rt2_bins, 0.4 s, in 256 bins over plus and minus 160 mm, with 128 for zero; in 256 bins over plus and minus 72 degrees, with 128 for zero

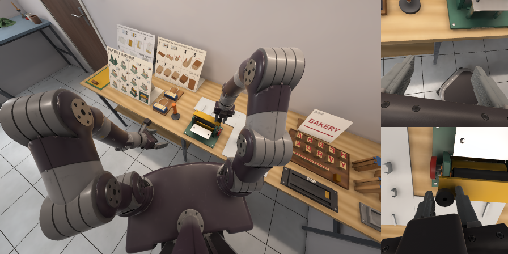R 384 -238 145, -1 1 -100, 39 92 0, 36. L 326 110 131, 36 -50 -79, -80 -60 1, 94. Base. Camera 8 -10 754, 50 -7 -86, -15 -99 0

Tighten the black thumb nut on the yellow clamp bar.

0 128 128 128 127 128 84 255 128 128 128 128 128 128 0 128 128 128
